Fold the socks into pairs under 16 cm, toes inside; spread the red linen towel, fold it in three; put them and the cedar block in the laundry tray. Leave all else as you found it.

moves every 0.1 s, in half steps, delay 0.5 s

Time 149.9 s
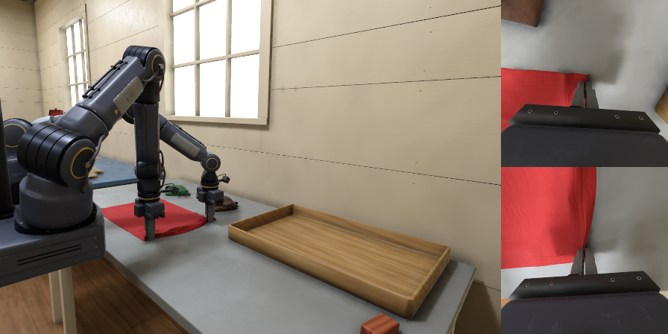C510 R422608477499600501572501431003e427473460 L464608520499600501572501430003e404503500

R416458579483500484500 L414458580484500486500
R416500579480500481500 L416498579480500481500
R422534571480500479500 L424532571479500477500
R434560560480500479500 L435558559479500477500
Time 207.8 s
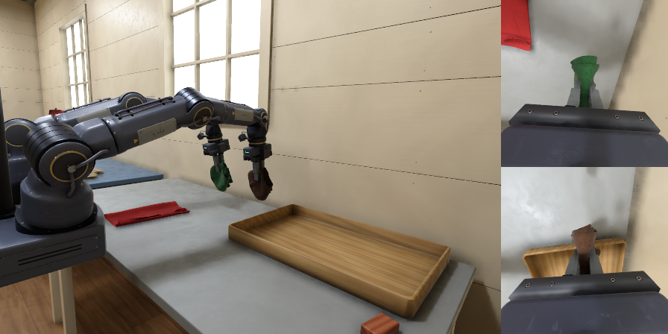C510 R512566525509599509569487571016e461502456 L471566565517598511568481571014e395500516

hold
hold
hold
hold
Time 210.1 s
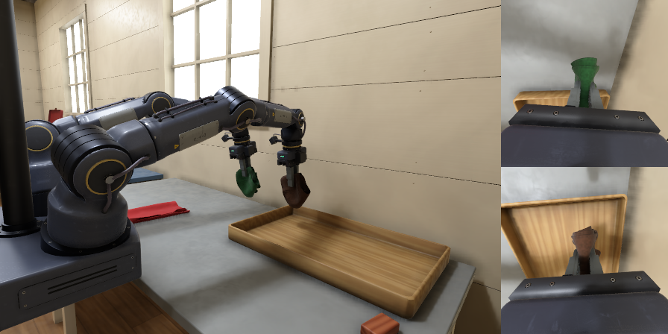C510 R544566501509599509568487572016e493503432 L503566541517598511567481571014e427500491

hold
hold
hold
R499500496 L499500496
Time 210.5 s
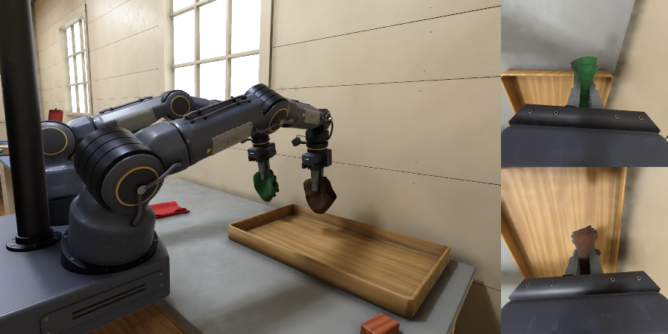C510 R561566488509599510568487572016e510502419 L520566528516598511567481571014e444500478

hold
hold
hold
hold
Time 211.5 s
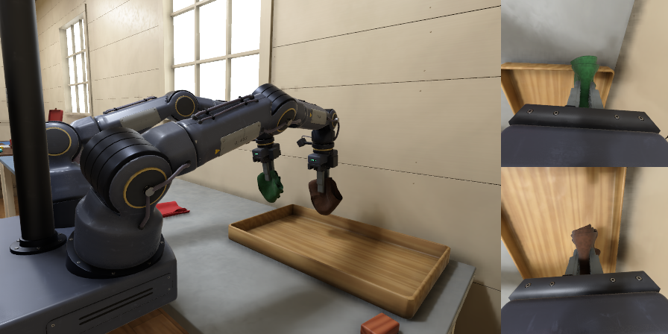C510 R564566486509599510568487572016e513502416 L522566526517598511567481571014e447500476

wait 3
R511502493501500498500 L511502493503500495500
R528508488505500495500 L530508488508498492500
R556518478510498491500 L560516475514498484500
R579524472515498487500 L585524468521498478500
R597528467518500483500 L602530464525498470500
R599532468517500481500 L606532464526498466500
R590542473517498481500 L595542470525498464500
R572552484517498481500 L576552481522498467500
R542564495513500486500 L546566494516498475500
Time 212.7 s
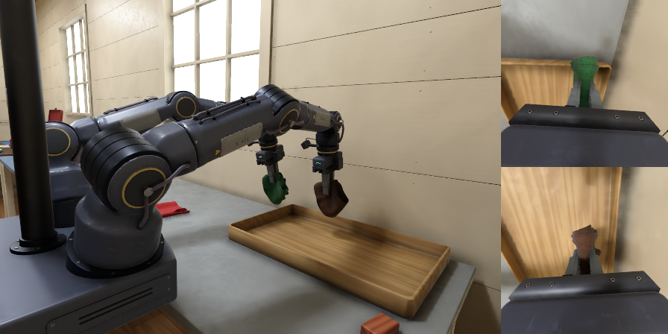C510 R570568484512598513568482571016e515503414 L529568524522596516566473570014e449501473

R515572502508500492500 L519572501512498484500
R495572495505500495500 L495574497507498496500
R481562484503500497500 L481562484500500506500
R475548478503500497500 L475548478497500513500
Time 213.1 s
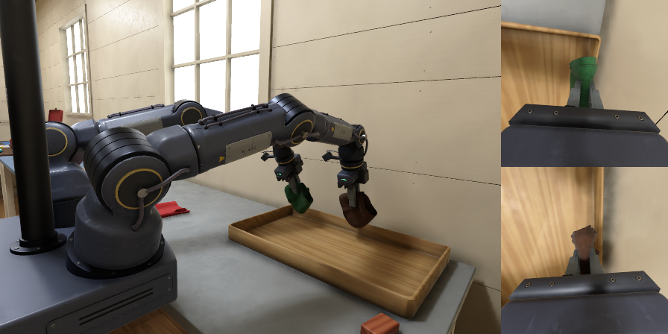C510 R590576478524594525565466568016e522509408 L550576517542585532556448564014e456509464

R475538476505500496500 L473542476496498516500
R479526483 L479528483497498511500
R486516487503500497534 L485516490498500507536
R492504494 L492504494
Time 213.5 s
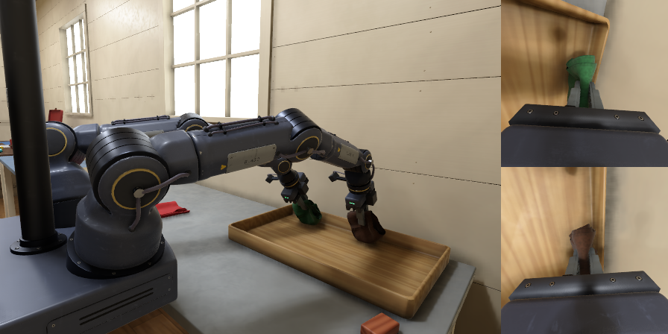C510 R596591477530590531562457566015e525516405 L557591515550577540549437560014e460519461

R495494497 L495496497
R498490501 L496492499500500500500
hold
hold
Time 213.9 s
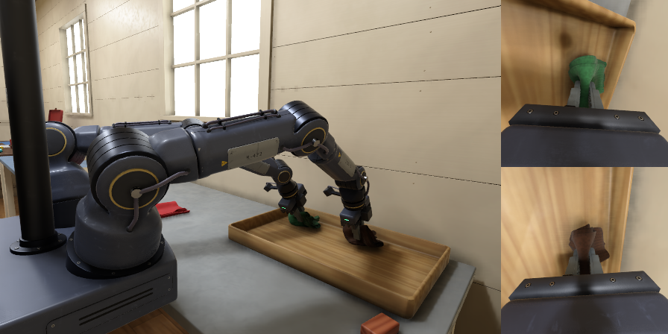C510 R592600473532589534561454564015e527512401 L552600511543582538555443561014e460522459

hold
hold
hold
hold
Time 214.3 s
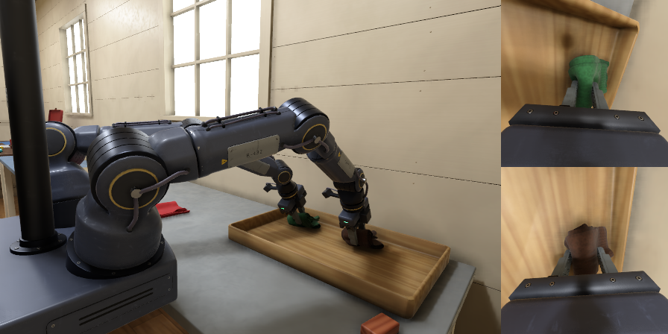C510 R591600472532588534561453564050e527511400 L552600511542583538556444561033e460522459

hold
R494496502 L494496502
L492496502
hold
R496498501
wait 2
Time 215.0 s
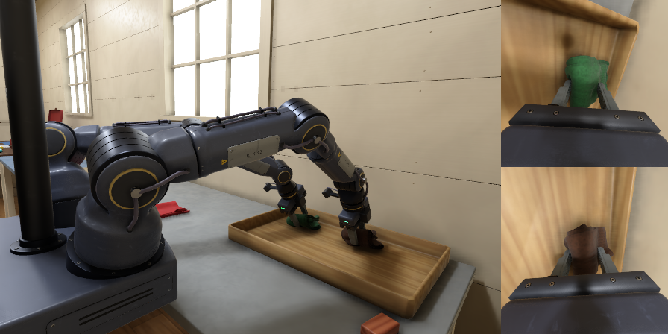C510 R591600472532588534561453564049e527511400 L552600511542583538556444561050e460522459

L496498501
hold
hold
hold
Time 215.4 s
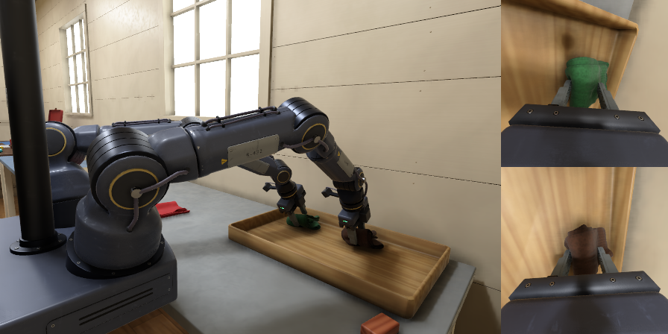C510 R591600473532588534561453564049e526510400 L551600511542583538556444561050e460521459

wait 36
R495488495 L495490495499500502500
R490478492 L490480492498500507500
R484460486 L484462486495500512500
R478448479498500501500 L478448481492500515500
R470438475490500509500 L471442477488500518500
R460438476478500518500 L464442475483500519500
R450442476467500532500 L454444475474502520500
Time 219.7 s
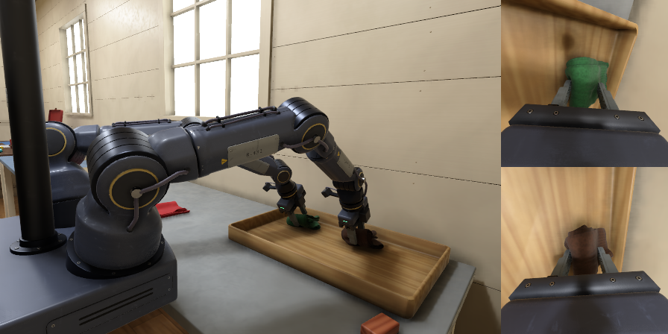C510 R591600473532588534561453564049e526510400 L551600511541583537556445562050e460521459

R438450478459502540500 L444448478468506519500
R418460487463510539500 L428458489470514525500
R399470501471516531500 L412470504475524530500
R381486514484524517500 L395486525480536533500
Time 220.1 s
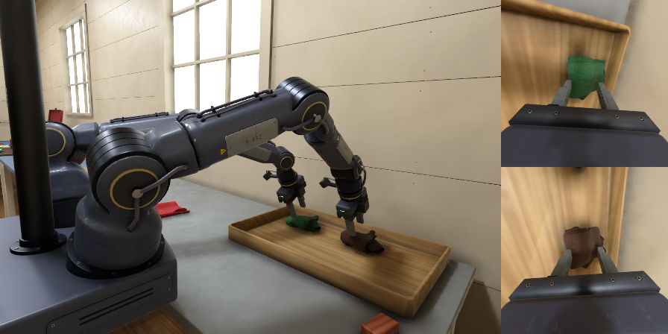C510 R587590469531590532562456565049e525500397 L548591507532589533561454564050e459514459

R370496524493530506500 L385498540486548531500
R363502530497534503500 L377506551492554523500
R365502531499534502500 L377506551496556509503
R365504531499534502500 L375506551499556502500
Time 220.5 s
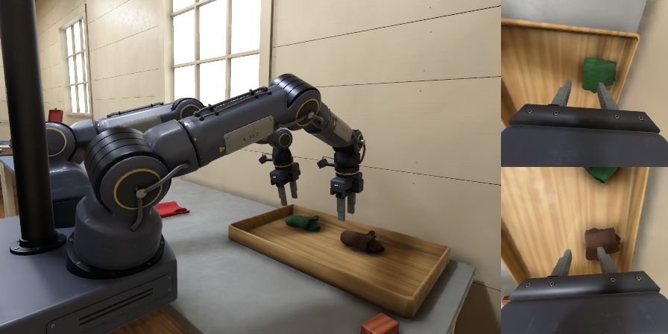C510 R575580465507599508571489570049e521499402 L537580503519597513570477568050e455506464

R367502530501532502500 L377506549501556502500
R363504530501534502500 L375508551501558502500
R361502530500536500503 L376506553501558502500
R363502532498534501500 L378506553501558502500
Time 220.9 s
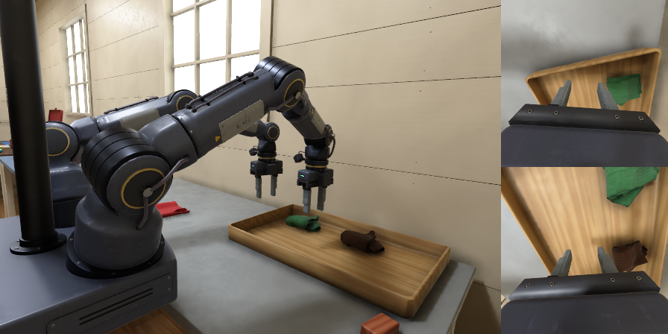C510 R549578469500600500584500555049e513488406 L515579510500600500590500544050e448499473

R362504532501534502500 L375506551501558502500
R363504530501534502500 L375506551501558502500
R365504529501536502500 L377506551501558502503
R367502530501534502500 L381510550502556501500
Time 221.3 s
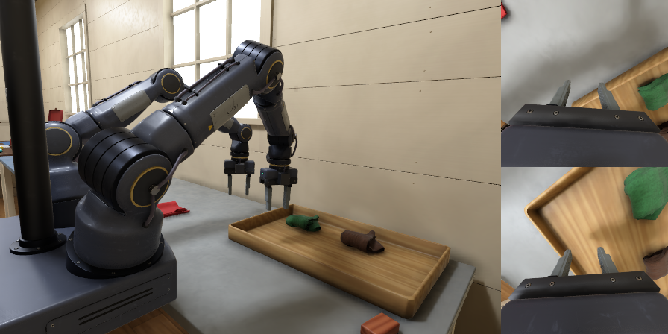C510 R521579476499600500594501533049e502480411 L489581521499600500600501504053e433484481

R367504529501534502500 L385516548502554501500
R365502529501534502500 L400540542501546502500
R367504530500534500500 L420564533501534502500
R367504530500534500500 L448570521501520502500
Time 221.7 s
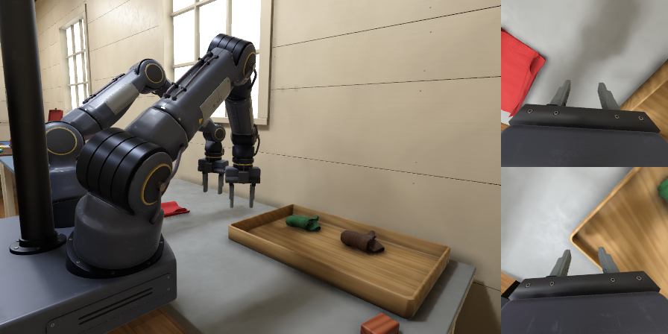C510 R493580482498600500600502508052e488476419 L463582532498600501593502463053e417477489

R367504529501534502500 L468556511500510500500
R367502529501534502500 L487530504502504499500
R367502529501534502503 L496508499
R369502528502534501500
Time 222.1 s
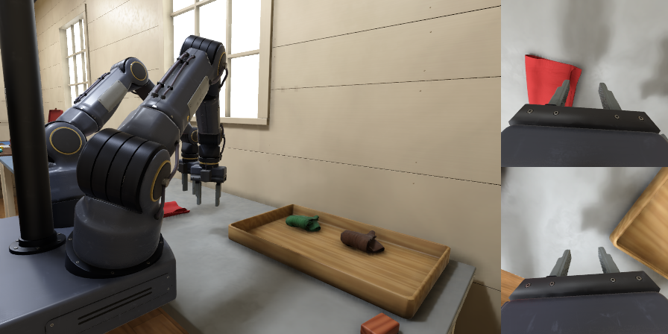C510 R464581489498600500599502483052e471476426 L439587543498600503572503431056e402477496

R365504529502534501500
R369506530502534501500
R371510529501532502500
R387536525501530502500
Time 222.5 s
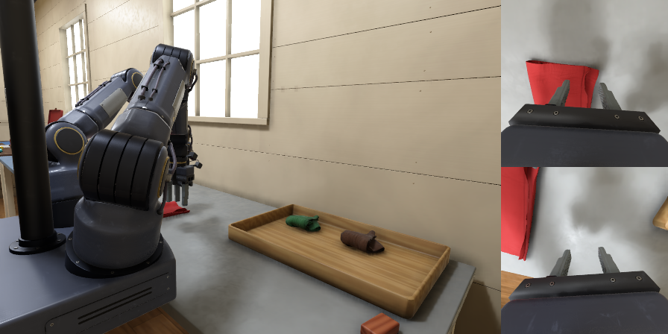C510 R436582496498600501591502459052e452480432 L431599546498600503565504424056e400483501

R408564519502524501500
R439572511502518499500
R464558506502510499500
R484534502501504502500
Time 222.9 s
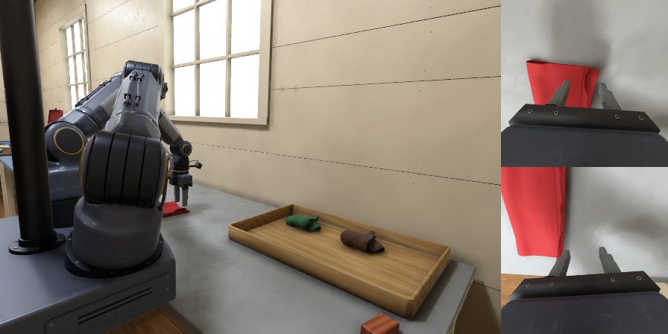C510 R408584502498600502579503438055e433490435 L431599546498600503565504424056e400483501

hold
hold
hold
R499498498
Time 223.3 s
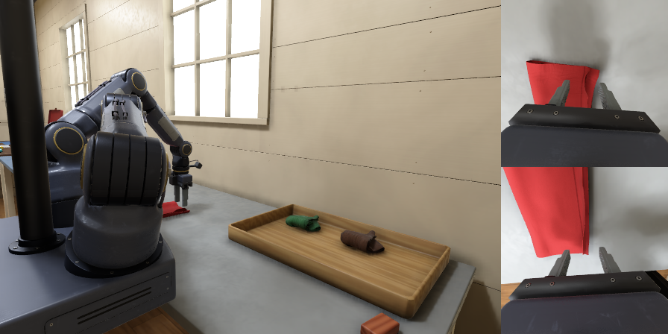C510 R388594507498600503566503425055e420509438 L431599546498600503565504424056e400483501

hold
L501498498
L503498497
R501498496
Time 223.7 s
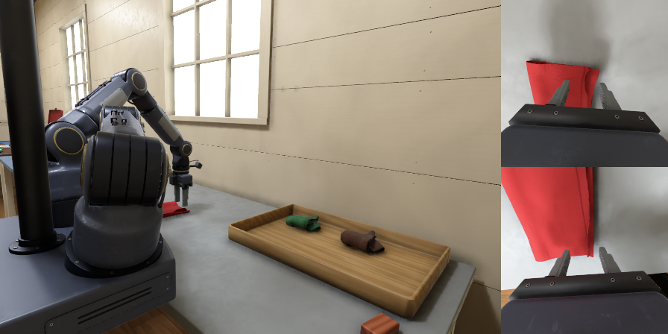C510 R386599508497600503565504424055e419514439 L431599546498600503565504424056e400483501

hold
hold
R501510496 L501510498
R501524496 L503522495
